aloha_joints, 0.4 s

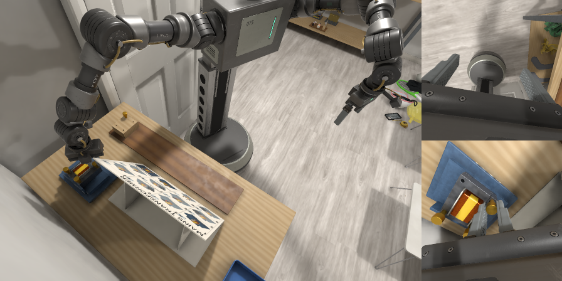R joints 150 61 121 80 1 35 123, 209 -803 98, -1 0 -100, 30 95 -1, 18. L joints 118 -2 -120 63 -75 39 152, 611 70 279, 0 0 -100, 0 -100 0, 110. Torso joints 745. Base. Camera 785 -710 901, -45 36 -82, 54 84 7
[2.061, -0.038, -2.101, 1.098, -1.316, 0.681, 2.661, 1.00, 2.627, 1.062, 2.115, 1.397, 0.026, 0.609, 2.148, 0.17, 0.745, 0.000, 0.000, 0.000]

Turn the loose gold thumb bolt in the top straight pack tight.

[2.061, -0.037, -2.101, 1.097, -1.315, 0.681, 2.660, 1.00, 2.710, 1.087, 2.136, 1.398, -0.099, 0.608, 2.479, 0.00, 0.745, 0.000, 0.000, 0.000]
